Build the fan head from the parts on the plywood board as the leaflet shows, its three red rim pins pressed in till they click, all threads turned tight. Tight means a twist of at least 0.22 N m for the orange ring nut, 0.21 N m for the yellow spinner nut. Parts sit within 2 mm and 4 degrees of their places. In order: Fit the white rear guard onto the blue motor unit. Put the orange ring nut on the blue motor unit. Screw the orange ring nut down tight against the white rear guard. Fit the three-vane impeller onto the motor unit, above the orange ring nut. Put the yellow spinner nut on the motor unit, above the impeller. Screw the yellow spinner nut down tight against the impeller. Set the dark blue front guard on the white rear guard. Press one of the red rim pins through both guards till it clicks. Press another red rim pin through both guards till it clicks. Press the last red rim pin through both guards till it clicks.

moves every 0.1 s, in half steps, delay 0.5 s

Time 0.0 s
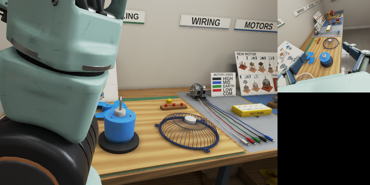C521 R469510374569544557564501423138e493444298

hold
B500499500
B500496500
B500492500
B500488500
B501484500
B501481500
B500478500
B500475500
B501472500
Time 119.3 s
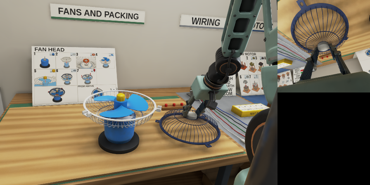C521 R559578426491585552401500483044e550449338

R482398492500468500500
R462406487500464500500
R436424481500464500500
R414448476500464500500
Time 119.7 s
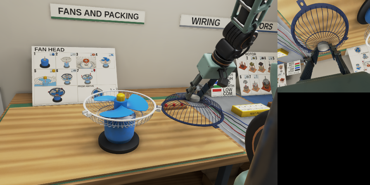C521 R559557426483585550406500467044e552444324

R402470470500466502500
R399488467500470502500
R397498467500472502500
R397500467500472500500
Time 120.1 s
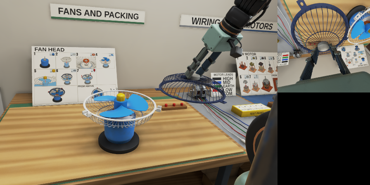C521 R551537424471585544417500445044e556443314

R395500466500470500500
R397500465500472502500
R401502466500474502500
R404504468500474500500
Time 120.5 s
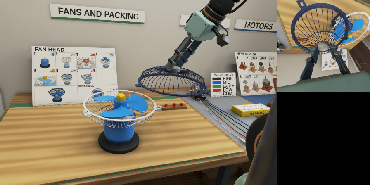C521 R529533417461585536432500427044e556442310

R417508473498476500500
R435516479499482502500
R457524486500488502500
R482530494
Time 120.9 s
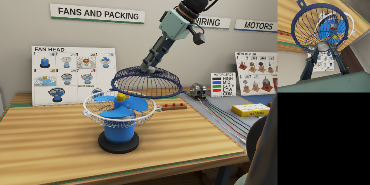C521 R506534410455585527449500414044e554442310

R498524499
R502512501
R502502500
hold
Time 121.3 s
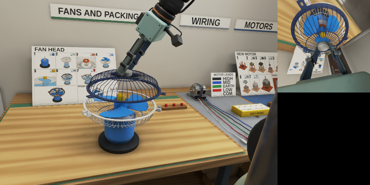C521 R491537405451585520462500407044e550443314

hold
R500500500
R498506500
R498510499
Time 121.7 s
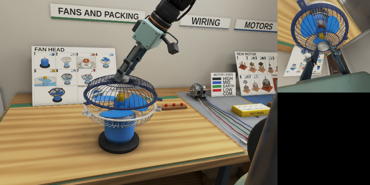C521 R491541405451585520463500407044e549443316

R500512498
R502510500
R500510500
R500510500
R500510500
R502510500
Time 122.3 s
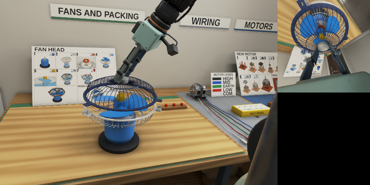C521 R490543405451585520463500407044e549443316

R500510500
R500510500
R500510500
R500510500
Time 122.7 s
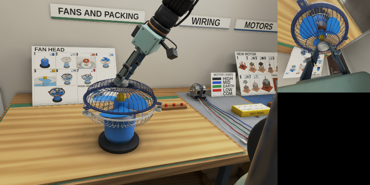C521 R490545405451585520463500407044e548443317

R500510500
R500508500
hold
R500500500
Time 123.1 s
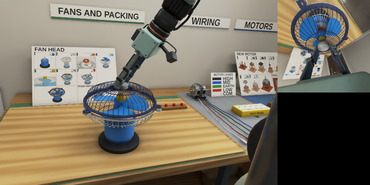C521 R490548405451585520463500407044e547444319

hold
hold
hold
hold
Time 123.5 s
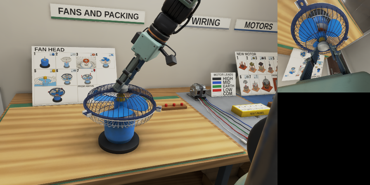C521 R490549405451585520463500407044e547444319

hold
R500500500500500500520
hold
hold
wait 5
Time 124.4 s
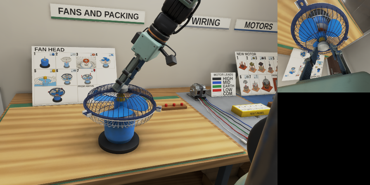C521 R490549405451585520463500407061e547444319

R502480500
R505460503498502500468
R520460524500506500500
R536472547500510498500
R552490570498516499500
R563504583497520497500
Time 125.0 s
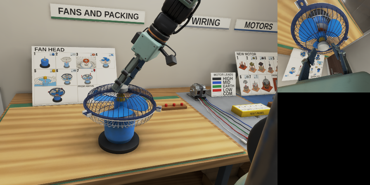C521 R490546405451585520462500407064e548444318

R565522583499520496500
R565534581500520498500
R563542579500522498500
R563550579499522496500
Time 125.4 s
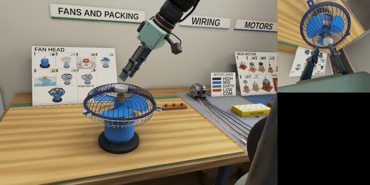C521 R498541414453585523455499411032e548444321

R559556574499522496500
R559558572500522498500
R559560572500522498500
R559560572499522496500
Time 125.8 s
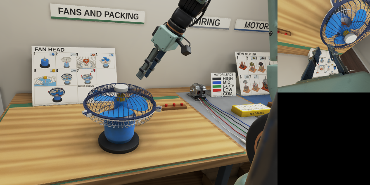C521 R512548432459587528442499419032e544448334

R554558571499520496500e491548566
R557560573500520498500e494554567
R556560571500522498500
R551558568500520498500
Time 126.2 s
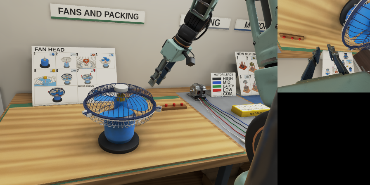C521 R526561449466588532429498429032e543456349

R541552558500516498500
R530546546500512498500
R512538532501508498500
R501534520
